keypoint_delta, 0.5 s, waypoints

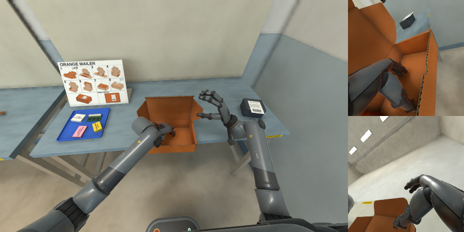R 120 384 416, -94 5 35, -1 -99 12, 83, tips 17 -3 124, 28 96 125, 6 97 125, -17 96 121. L -44 613 391, 1 100 1, -70 1 -71, 83, tips 17 3 124, 28 -97 125, 6 -97 124, -17 -97 121. Base. Camera 1495, 0 73 68, 100 0 0

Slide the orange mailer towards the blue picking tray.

R508501488506517479497533511t500500500i500500500m500500500r500500500 L501459489511500511490501489t500491500i499510500m500510500r501509500 B500500500
